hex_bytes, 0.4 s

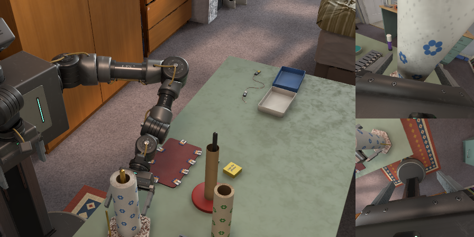R -406 766 776, 0 100 0, -59 0 -81, 110. L -167 996 844, -26 34 -90, -96 0 28, 110. Camera 1120, 0 61 79, 100 1 0

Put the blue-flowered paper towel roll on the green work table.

8008018008008008000007FE7FF7FE8008008006A6
